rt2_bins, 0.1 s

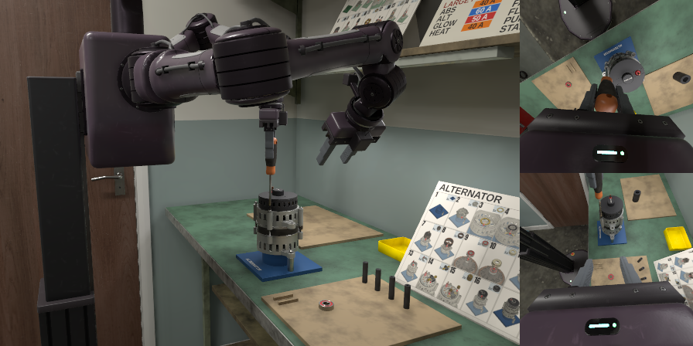R 432 -270 366, 0 71 -71, 100 0 0, 50. L 416 13 343, 0 0 -100, 53 85 0, 33. Base. Camera -87 -1055 494, 40 90 -17, 91 -40 0

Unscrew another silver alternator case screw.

0 128 128 128 128 128 128 140 128 128 128 128 128 128 201 128 128 128
